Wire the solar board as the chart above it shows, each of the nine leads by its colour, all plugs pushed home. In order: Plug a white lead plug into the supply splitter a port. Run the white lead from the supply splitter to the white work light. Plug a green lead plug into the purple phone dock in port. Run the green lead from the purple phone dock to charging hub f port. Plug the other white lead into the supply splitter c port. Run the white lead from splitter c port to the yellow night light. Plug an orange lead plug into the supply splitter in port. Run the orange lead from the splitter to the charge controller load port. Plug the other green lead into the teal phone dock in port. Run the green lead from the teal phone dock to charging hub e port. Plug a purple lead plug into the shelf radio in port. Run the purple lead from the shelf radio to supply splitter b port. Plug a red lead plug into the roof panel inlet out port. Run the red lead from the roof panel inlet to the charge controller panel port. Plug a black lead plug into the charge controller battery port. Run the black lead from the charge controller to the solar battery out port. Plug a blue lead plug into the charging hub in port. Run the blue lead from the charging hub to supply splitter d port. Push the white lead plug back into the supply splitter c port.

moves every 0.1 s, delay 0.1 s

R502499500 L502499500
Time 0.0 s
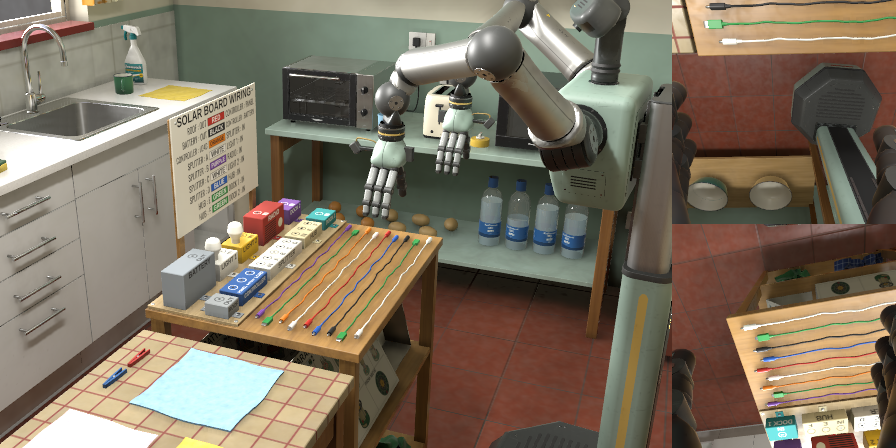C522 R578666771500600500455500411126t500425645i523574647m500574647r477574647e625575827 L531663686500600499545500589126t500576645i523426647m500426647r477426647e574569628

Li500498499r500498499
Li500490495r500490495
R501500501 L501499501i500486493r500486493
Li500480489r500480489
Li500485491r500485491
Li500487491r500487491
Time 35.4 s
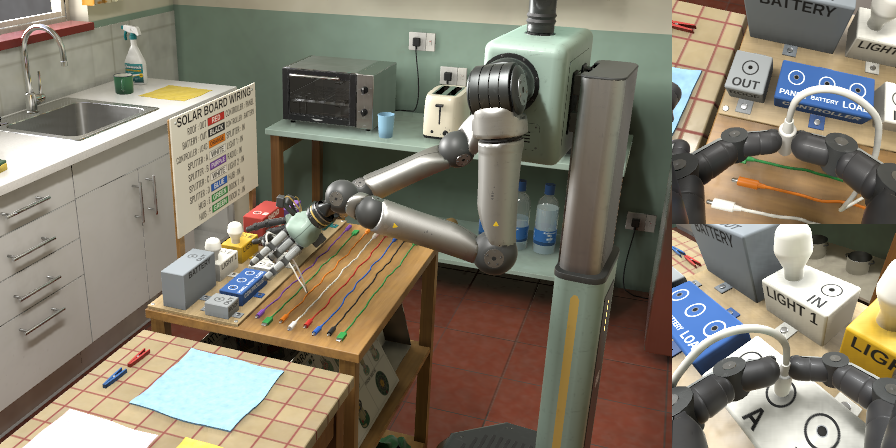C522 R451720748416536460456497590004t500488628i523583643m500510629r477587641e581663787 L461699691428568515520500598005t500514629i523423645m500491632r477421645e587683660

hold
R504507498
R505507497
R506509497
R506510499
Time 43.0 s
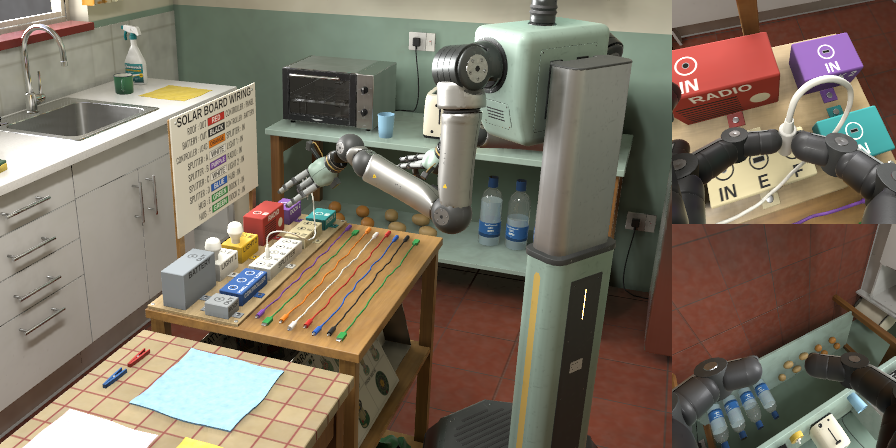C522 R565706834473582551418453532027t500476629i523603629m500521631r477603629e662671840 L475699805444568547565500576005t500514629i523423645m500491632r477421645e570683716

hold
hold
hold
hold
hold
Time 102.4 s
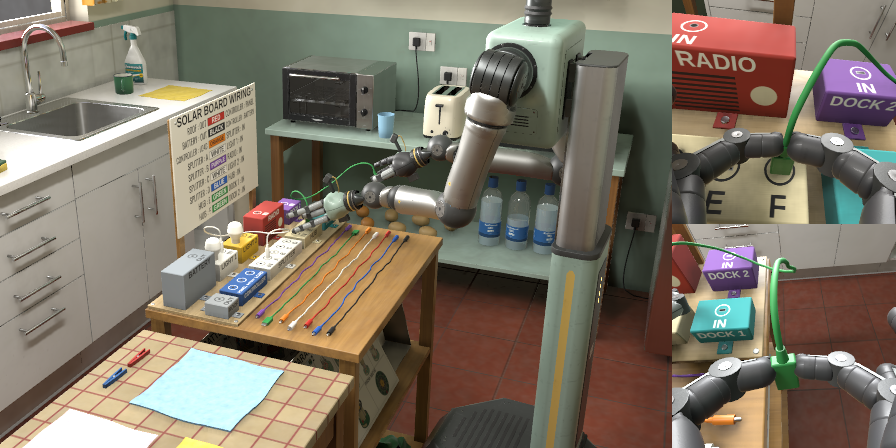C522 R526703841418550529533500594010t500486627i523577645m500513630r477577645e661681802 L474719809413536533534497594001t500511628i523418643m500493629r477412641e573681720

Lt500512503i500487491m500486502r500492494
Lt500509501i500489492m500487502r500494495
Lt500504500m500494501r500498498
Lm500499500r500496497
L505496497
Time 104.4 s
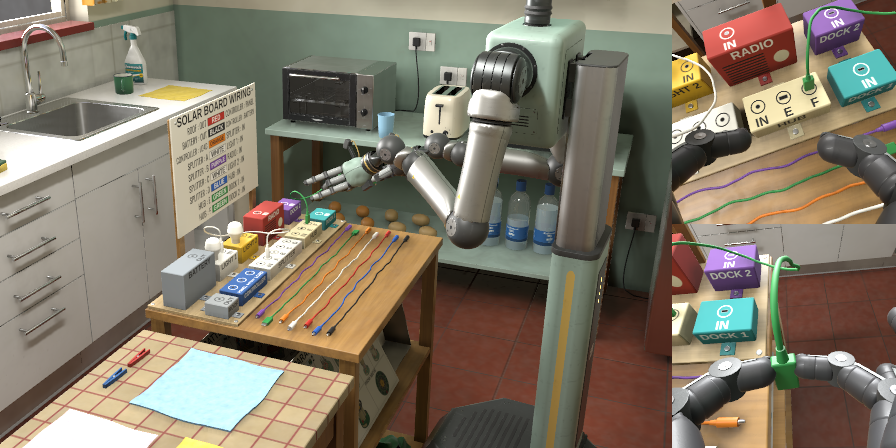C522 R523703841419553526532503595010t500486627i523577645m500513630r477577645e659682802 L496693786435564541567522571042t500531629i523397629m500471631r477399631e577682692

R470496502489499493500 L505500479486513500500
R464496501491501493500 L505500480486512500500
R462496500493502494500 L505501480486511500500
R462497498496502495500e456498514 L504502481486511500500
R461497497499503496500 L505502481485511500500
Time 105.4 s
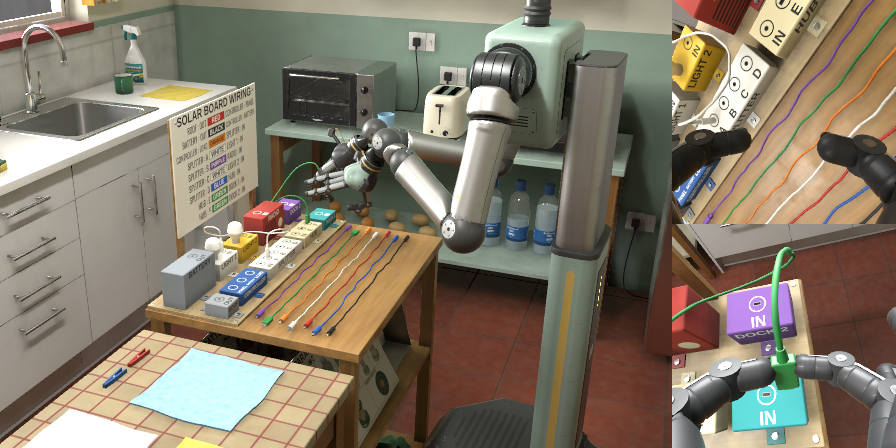C522 R482702840430567524540509591010t500486627i523577645m500513630r477577645e614680816 L501696764448582523585549518042t500531629i523397629m500471631r477399631e573679677

R467504498509501505500t500512493m500480488e474488507 L505504484484508501500t500496500m500503500r500498498
R470504498509500507500e477489504 L506504484483508501500t500493500m500506500
R474505499508499508500e482491500 L505505483483507502500t500490500m500510500
R478506499506499509500e486493498 L505506484484506502500t500499499m500502499r500498498
R480506500505498510500e488493499 L506506483483506502500t500496498i500503502m500507497r500500499
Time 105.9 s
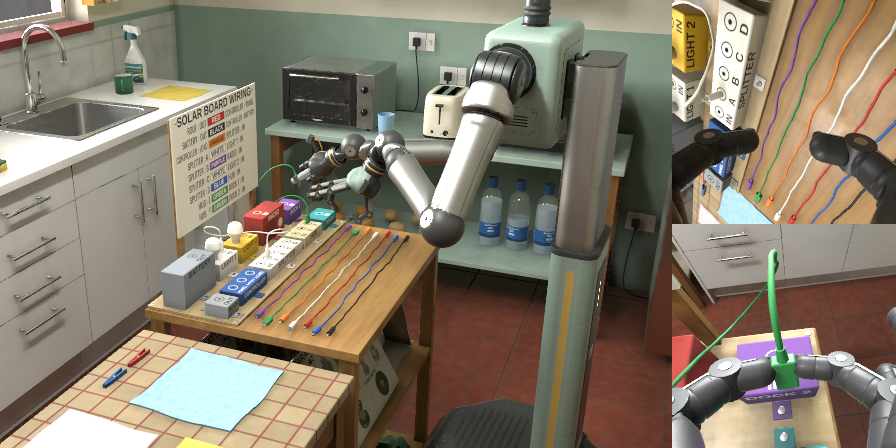C522 R465705840423554535540499592010t500486627i523577645m500513630r477577645e600674819 L503699754447585504584553489029t500525629i523397629m500478631r477400632e560671669

R484507500504498510500 L506506484483506502500t500502500i500501500m500502500r500497497e486491497
R486507500504498510500 L507507484483507502500t500498500i500499499m500504501e486491498
R488507500503497510500 L507509485483506503500t500497501e484491499
R489506501502497509500 L507508486484506503500t500495500e485492500
R492505501502497507500 L506506489488505502500t500495498i500503502m500508497r500498498
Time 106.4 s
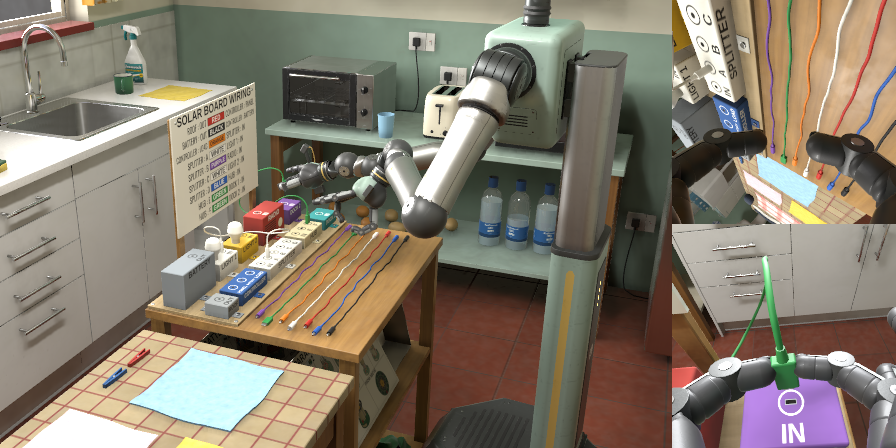C522 R456708840414538535537499593010t500486627i523577645m500513630r477577645e595670818 L505703746443581485579550465025t500524629i523397629m500481630r477401632e549664665

R496502500501498505500 L505505492492503502500t500500499i500500501m500501500r500497497
Lt500500499
Lt500500501m500496502
Lm500498501
hold
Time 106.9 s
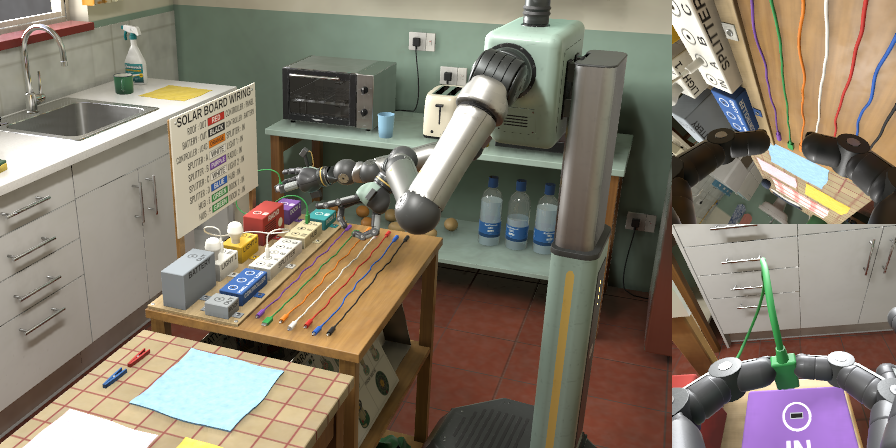C522 R453710840411531533534500594010t500486627i523577645m500513630r477577645e593669818 L507706742439577478576547455020t500521629i523398629m500483631r477402633e546662665

Lt500499500
R501499501
R501499502 L502499502
hold
R502499501
hold
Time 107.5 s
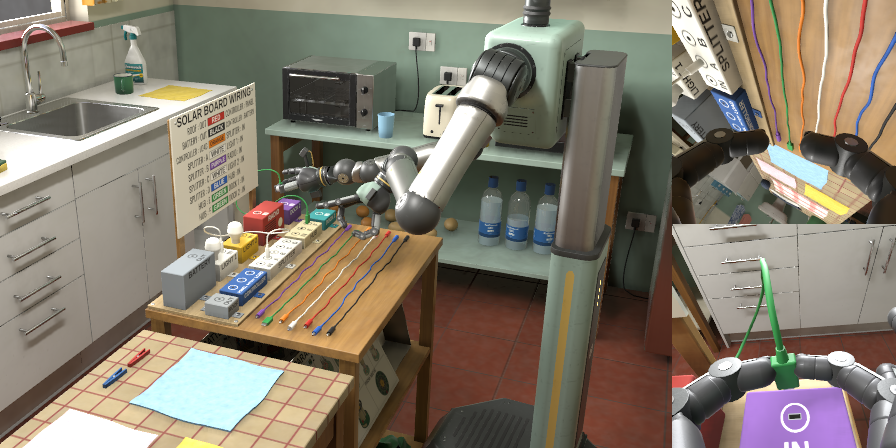C522 R453710841411531533534500594010t500486627i523577645m500513630r477577645e592669818 L507706742440577478576547455020t500520629i523397629m500483631r477402633e546662665

hold
R510506500497503503500
R516514499495505506500t500514491m500477485
R511514500496504505500m500477484
R503510501t500516491m500475484
hold
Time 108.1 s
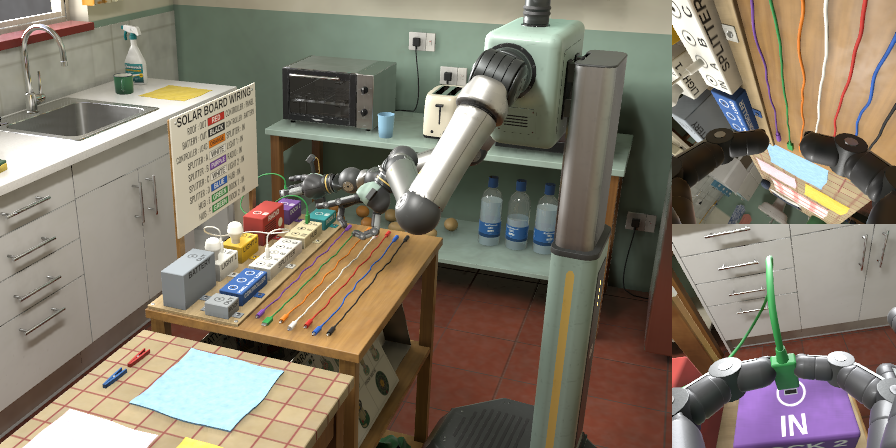C522 R457715840411528535539507592010t500486627i523577645m500513630r477577645e595671815 L507706742440577478576547455020t500520629i523397629m500483631r477402633e546662665

R500501500
R501499500t500515490
Rm500475483
hold
hold
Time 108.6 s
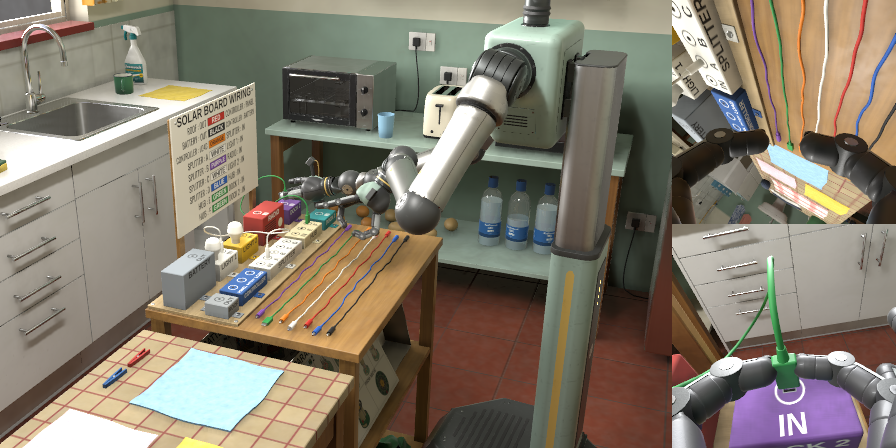C522 R457716841411527536539507592009t500486628i523577645m500513631r477577645e593670815 L507706742440577478576547455020t500520629i523397629m500483631r477402633e546662665

hold
hold
R500501500
R499504500501499500500
R499503501
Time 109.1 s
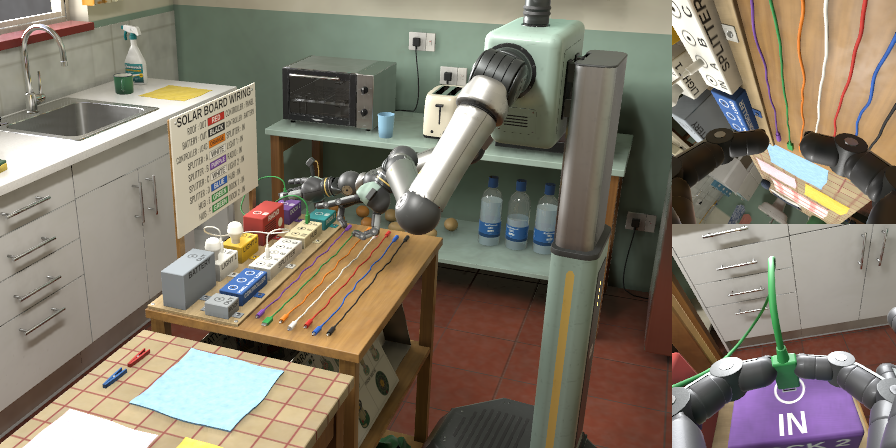C522 R457716841411527536539507592009t500486628i523577645m500513631r477577645e593670815 L507706742440577478576547455020t500520629i523397629m500483631r477402633e546662665

R500502501
R500501500
R501502500
R502502501
hold
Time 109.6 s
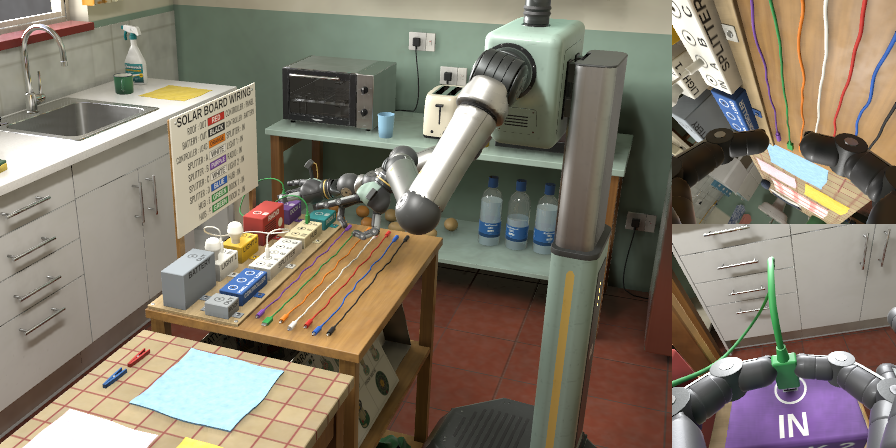C522 R456718841410527535538506592009t500486628i523577645m500513631r477577645e591668814 L507706742439577478576547455020t500520629i523397629m500483631r477402633e546662665

hold
hold
R501501501499500501500
R501501502499499501500
R502501501499499501500
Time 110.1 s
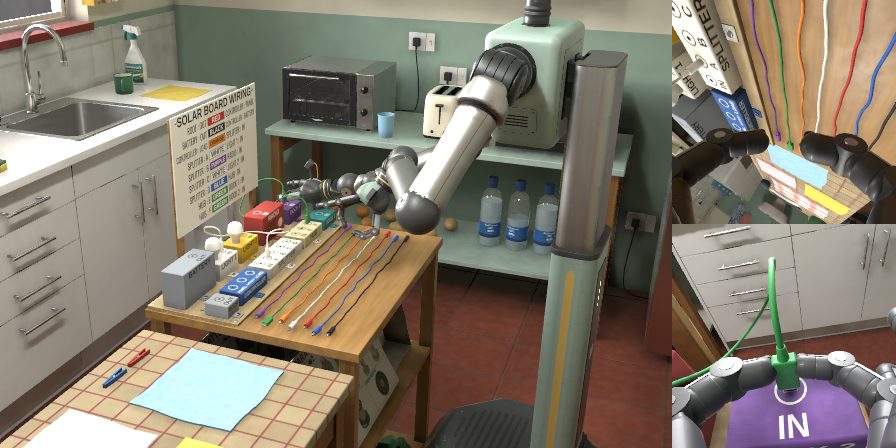C522 R456718841410527535538507592009t500486628i523577645m500513631r477577645e591668814 L507706742440577478576547455020t500520629i523397629m500483631r477402633e546662665

R503502499
R502504500
R502506500
R503509500
R504512500
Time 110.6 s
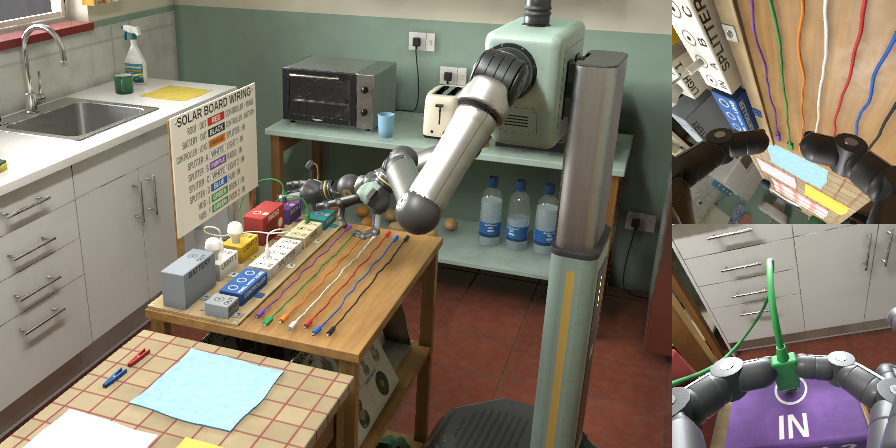C522 R456718841410526534537508592009t500487627i523577645m500513631r477577645e590668814 L507706742439577478576547455020t500520629i523397629m500483631r477402633e546662665

R505515499
R506517499
R503511499
hold
hold
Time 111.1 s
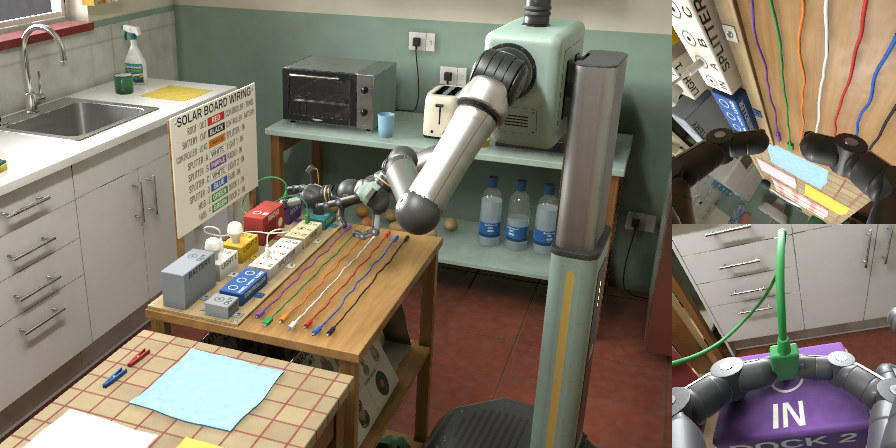C522 R456722841410526534537508592009t500487627i523577645m500513630r477577645e589667814 L507706742440577478576547455020t500520629i523397629m500483631r477402633e546662665

hold
hold
hold
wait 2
R504506498
R503508498
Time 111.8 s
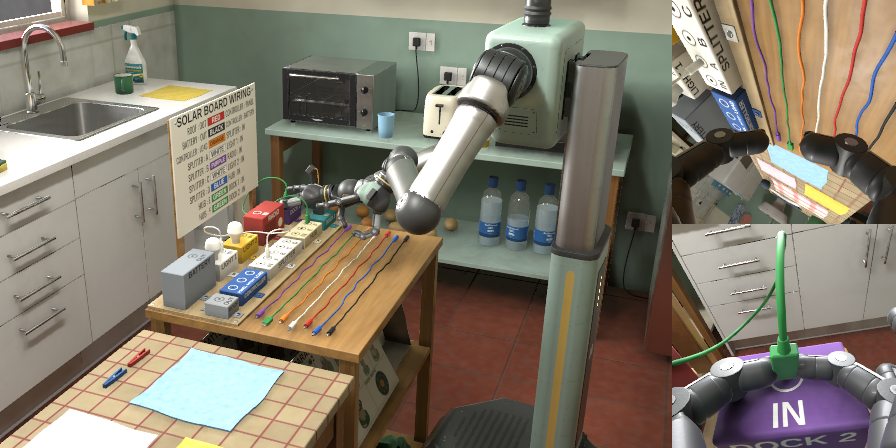C522 R456722841410526534537508592009t500487627i523577645m500513630r477577645e588667814 L507706742439577478576547455020t500520629i523397629m500483631r477402633e546662665

R504508497
hold
hold
R505508498
hold
hold
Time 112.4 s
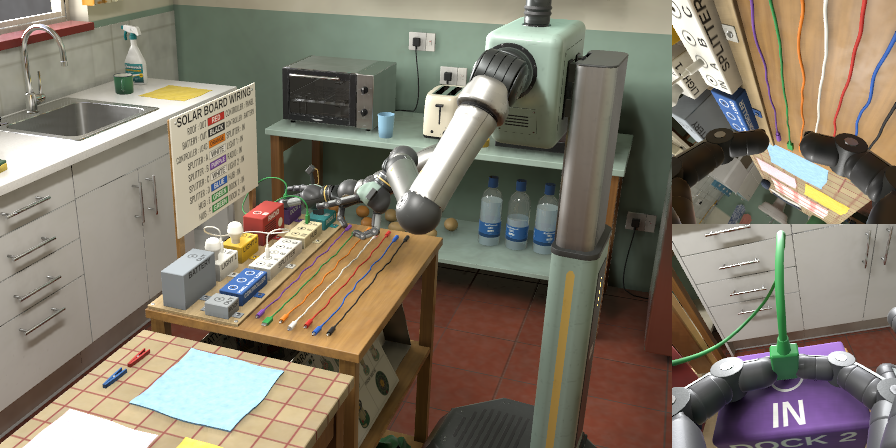C522 R456722841410525535537508592009t500487627i523577645m500513630r477577645e588666813 L507706742439577478576547455020t500520629i523397629m500483631r477402633e546662665

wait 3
R504509497
R504510497
R504511496
hold
hold
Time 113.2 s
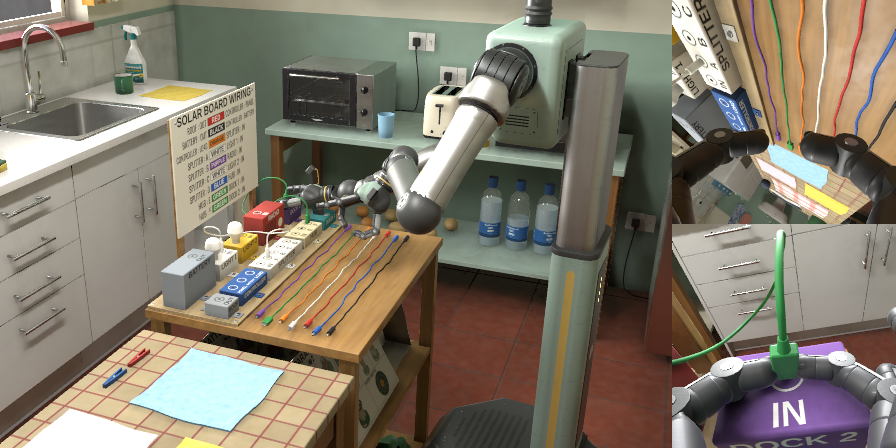C522 R456722841410525535538507592009t500487627i523577645m500513630r477577645e587666813 L507706742439577478576547455020t500520629i523397629m500483631r477402633e546662665

R505510497
hold
hold
hold
hold
hold
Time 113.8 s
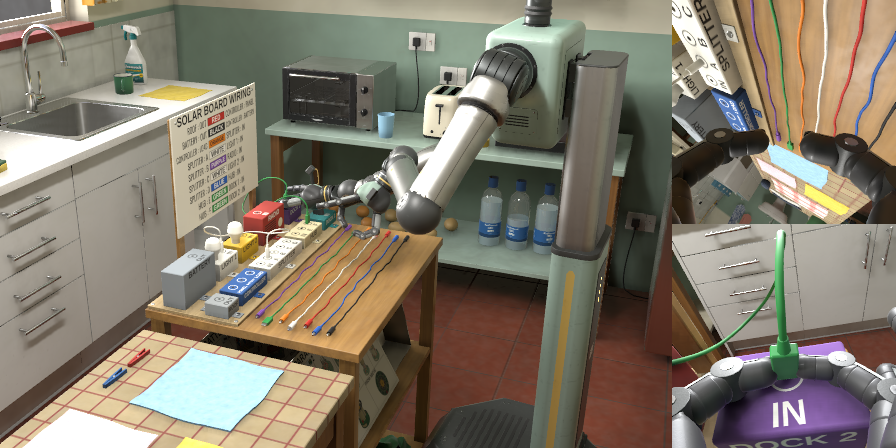C522 R456722841410525535538507592009t500487627i523577645m500513630r477577645e588666813 L507706742439577478576547455020t500520629i523397629m500483631r477402633e546662666

R503505499t500512493m500477485
R501500500t500509496m500483491
R501500500t500503499m500493498
R502500500t500500499m500499500
R502500500t500499500m500499500
Rm500500499
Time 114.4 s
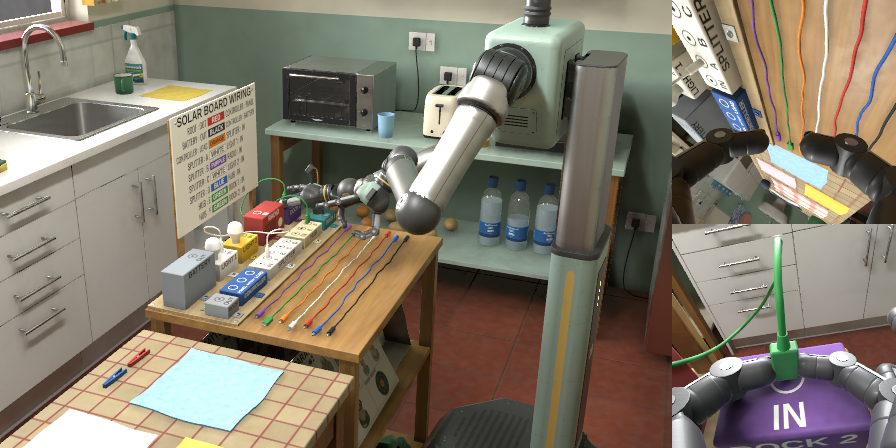C522 R456722841410527534537508592011t500486628i523577645m500515631r477577645e589667814 L507706742440577478576547455020t500520629i523397629m500483631r477402633e546662665

Rt500499499m500500499
Rt500497499i500502499m500502499r500502499
Rt500496500m500503499
Rt500496500m500504499
Rt500499500
